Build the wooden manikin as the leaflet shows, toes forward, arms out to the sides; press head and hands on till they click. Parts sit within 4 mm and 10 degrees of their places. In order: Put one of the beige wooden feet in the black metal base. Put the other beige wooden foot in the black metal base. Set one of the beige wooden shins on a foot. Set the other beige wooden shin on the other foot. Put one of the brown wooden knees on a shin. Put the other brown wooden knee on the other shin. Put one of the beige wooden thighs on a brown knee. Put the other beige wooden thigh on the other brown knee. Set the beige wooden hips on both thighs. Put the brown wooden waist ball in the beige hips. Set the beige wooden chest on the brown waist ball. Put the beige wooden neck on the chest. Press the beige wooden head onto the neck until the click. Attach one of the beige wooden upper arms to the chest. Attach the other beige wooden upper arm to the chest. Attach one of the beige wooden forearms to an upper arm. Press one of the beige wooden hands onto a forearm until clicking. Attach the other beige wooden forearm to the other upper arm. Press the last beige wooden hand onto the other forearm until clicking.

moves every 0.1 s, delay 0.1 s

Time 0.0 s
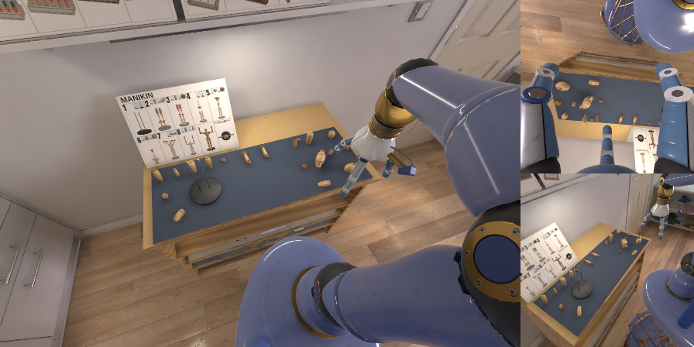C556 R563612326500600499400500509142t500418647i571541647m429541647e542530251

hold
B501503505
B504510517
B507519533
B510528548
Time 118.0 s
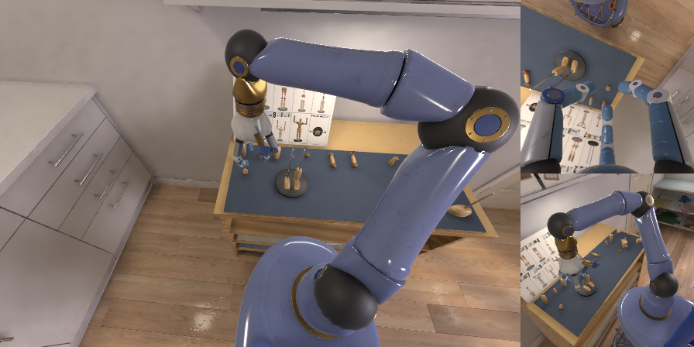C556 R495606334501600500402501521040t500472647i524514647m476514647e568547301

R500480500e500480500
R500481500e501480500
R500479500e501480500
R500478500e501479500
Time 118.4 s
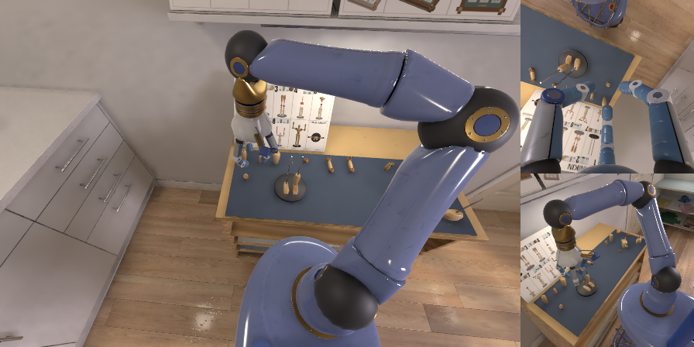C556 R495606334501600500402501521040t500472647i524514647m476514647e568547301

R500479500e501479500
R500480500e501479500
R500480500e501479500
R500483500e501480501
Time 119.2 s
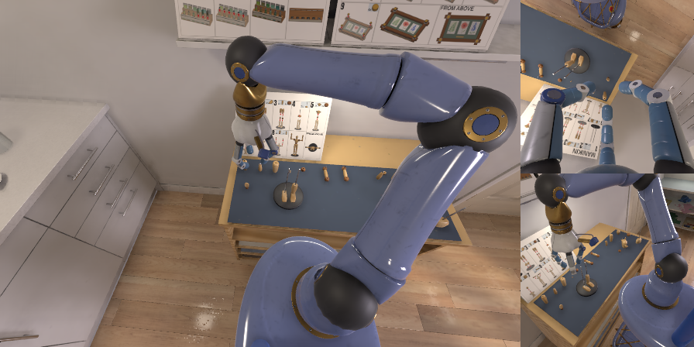C556 R495608334501600500402501521040t500472647i524514647m476514647e569548302

hold
R501498500
R501495500501501501500
R503490501502501502500e503495490
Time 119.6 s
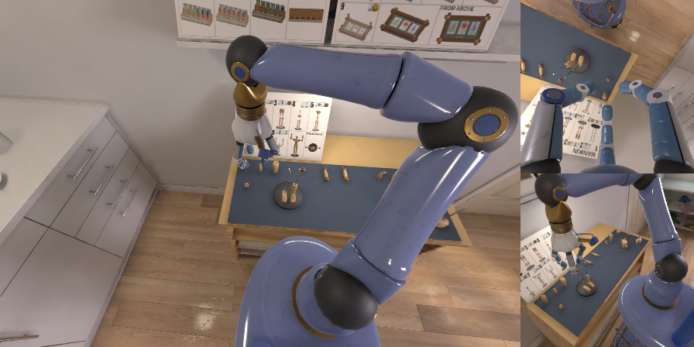C556 R495607334501600500402501521040t500472647i524514647m476514647e569548301

R505484501503501502500e504492484
R506479500505501503500e504489479
R506476499506502503500e504487473
R506473499507502503500e501485468
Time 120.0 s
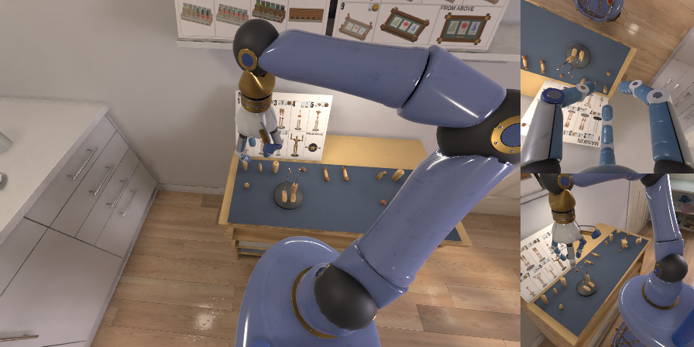C556 R497599335497600507403495523040t500472647i524514647m476514647e571544292

R504471498508502502500e497483464
R503471497508501501500e493482461
R500473496509501500500e487483460
R496477496508501499500e481484461
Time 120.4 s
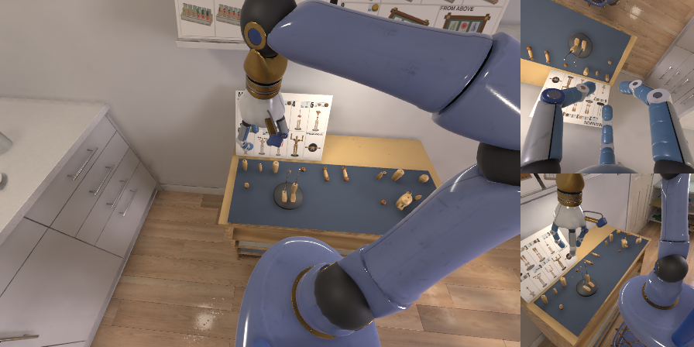C556 R499587334494598520404490524040t500472647i524514647m476514647e568537276

R492483497507500498500e474485463
R488489499506500496500e467486468
R486497502505499495500e462489475
R484505507502499494500e459492483
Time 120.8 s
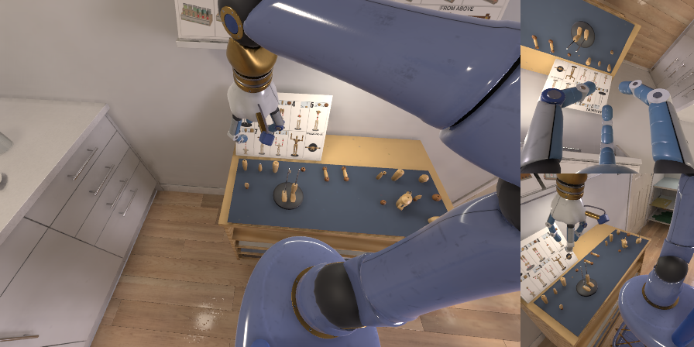C556 R494582334499596528403492523040t500472647i524514647m476514647e555531262

R483513511500499495500e457495492
R484521515498499495500e459497500
R486528518496498496500e461500509
R489532521494499497500
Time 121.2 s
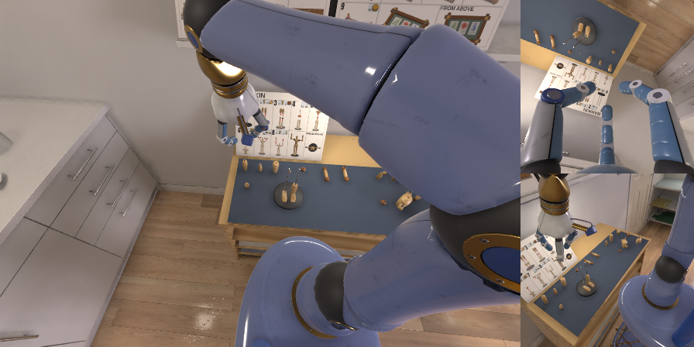C556 R488590340506596526402501521040t500472647i524514647m476514647e537530262

R493536522493499498500
R496537522492499500500e477506525
R499536520492500501500e484507529
R501534519492501503500e490508529
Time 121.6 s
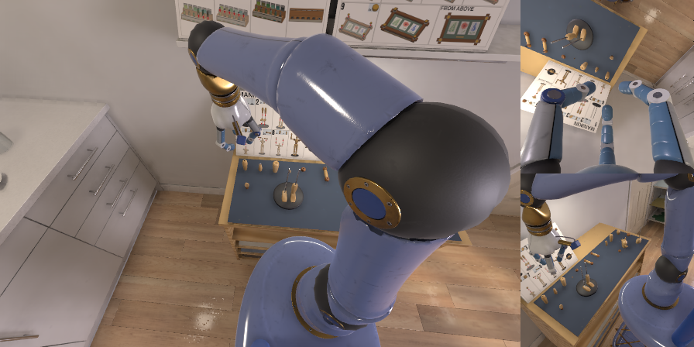C556 R486606349508599514402505520040t500472647i524514647m476514647e525532273

R502532516493501504500e494508526
R503527514494501504500e497508524
R504522512494501504500e499507521
R503518509495501504500e501505517
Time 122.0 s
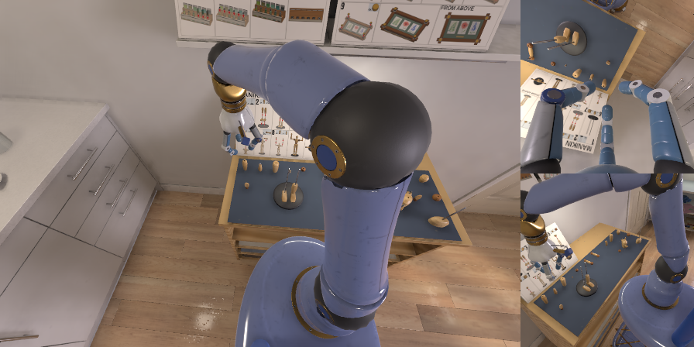C556 R487619355502600502402502522040t500472647i524514647m476514647e523536284

R503513506e501504512
R502507504499500501500
R501503501499500501500
hold
